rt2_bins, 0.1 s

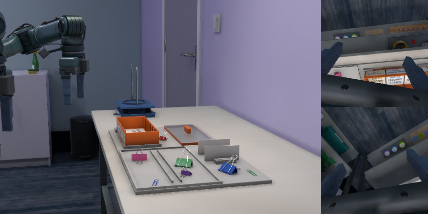R 392 -136 959, 0 0 -100, 0 100 0, 110. L 418 293 962, 0 0 -100, 0 100 0, 110. Base. Camera 819 -901 1157, -12 98 -18, 99 12 0

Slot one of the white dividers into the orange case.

0 128 128 128 128 128 128 0 128 128 128 128 128 128 0 143 122 130
